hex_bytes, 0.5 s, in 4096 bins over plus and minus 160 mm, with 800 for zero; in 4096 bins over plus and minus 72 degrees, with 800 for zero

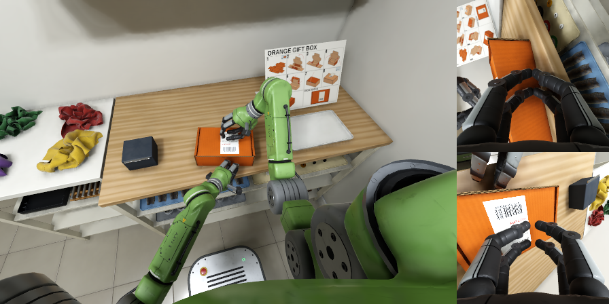R -6 552 460, -58 81 4, -81 -59 5, 6, tips 18 -11 147, 18 11 147, -18 11 147, -18 -11 147. L 16 655 362, 40 53 75, -25 85 -47, 0, tips 19 5 147, 18 -8 147, -18 -5 146, -18 7 146. Base. Head -14 56. Camera 1566, 0 83 56, 100 0 0

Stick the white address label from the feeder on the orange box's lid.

73E81C81C800800800F3580080080080080080080080080080080080079779A86B800800800FFF8008008008007F0809800800800800800800800800800800800
